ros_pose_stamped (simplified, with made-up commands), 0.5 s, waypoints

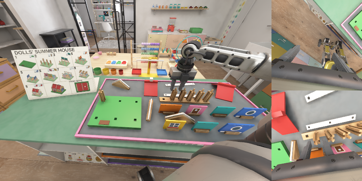R 372 -405 110, 0 0 -100, -46 -89 0, 36. L 243 323 318, 0 0 -100, 0 -100 0, 110. Base. Head -25 42. Camera 116 -35 444, 67 -32 -67, -42 -91 0
right_pose: {position: {x: 0.3725, y: -0.4053, z: 0.1102}, orientation: {x: -0.971, y: 0.239, z: 0.002, w: 0.000}}
right_gripper: {position: 0.0364}
left_pose: {position: {x: 0.2426, y: 0.3226, z: 0.3182}, orientation: {x: 1.000, y: 0.000, z: 0.000, w: 0.000}}
left_gripper: {position: 0.1100}
base: {forward: 0.0000, left: 0.0000, turn_left: 0.000}
head: {pan: -0.437, tilt: 0.732}

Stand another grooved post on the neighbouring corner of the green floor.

right_pose: {position: {x: 0.3721, y: -0.4054, z: 0.0618}, orientation: {x: -0.971, y: 0.239, z: 0.001, w: 0.000}}
